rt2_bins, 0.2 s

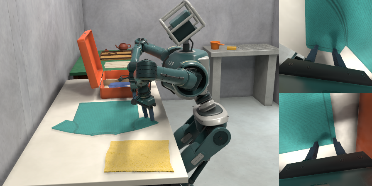R 315 -180 20, 0 -1 -100, 0 -100 1, 47. L 249 119 22, -17 -10 -98, 52 -86 0, 47. Base. Camera 370 1760 688, -4 -95 -31, -100 5 -3

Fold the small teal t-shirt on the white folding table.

0 128 129 126 128 128 128 145 129 128 127 128 128 128 146 128 128 128
